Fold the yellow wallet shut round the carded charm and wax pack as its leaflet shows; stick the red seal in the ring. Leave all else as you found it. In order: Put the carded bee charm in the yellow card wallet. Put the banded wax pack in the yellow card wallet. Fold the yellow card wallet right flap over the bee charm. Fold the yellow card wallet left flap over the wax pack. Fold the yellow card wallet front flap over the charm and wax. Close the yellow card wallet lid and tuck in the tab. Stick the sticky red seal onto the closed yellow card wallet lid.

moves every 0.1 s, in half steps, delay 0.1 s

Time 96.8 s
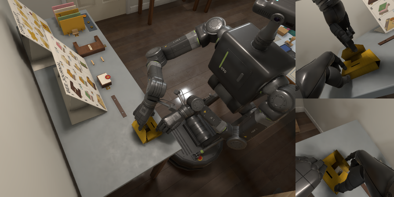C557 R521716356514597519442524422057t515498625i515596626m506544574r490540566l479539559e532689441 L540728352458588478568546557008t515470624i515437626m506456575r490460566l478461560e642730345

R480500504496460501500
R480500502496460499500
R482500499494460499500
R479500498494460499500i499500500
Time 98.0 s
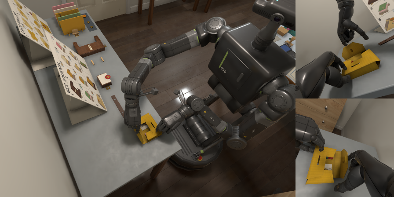C557 R509718355502599516514515402057t515498625i515596625m506544574r490540566l479539559e530685440 L540728352458588478568546557008t515470625i515437626m506456575r490460566l478461560e642730345

R484514491495466497500i501501500
R485524486495462497500
R490536490496468499500i500501500 Li500504499
R495540493
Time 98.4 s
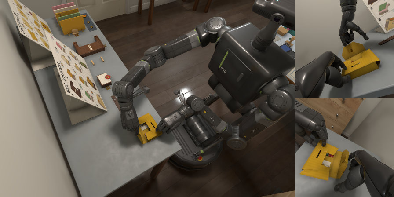C557 R505721353501599513537512408057t515498625i516596625m506544574r490540566l479539559e530682433 L540728352458588478568546557008t515470625i515437626m506456575r490460566l478461560e642730345

R502532500
R507510505i500499500
R512490508
R514480510
